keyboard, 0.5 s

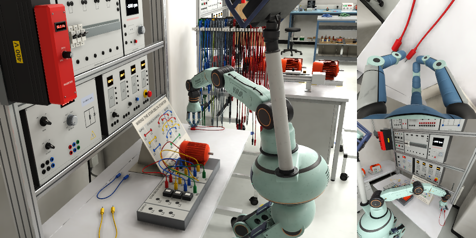R 71 836 2075, 0 100 0, -1 0 -100, 19, tips 0 -34 146, 7 4 147, -9 5 147. Base. Camera 881, -1 36 93, 100 3 0

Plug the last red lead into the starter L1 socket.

> d3 f31
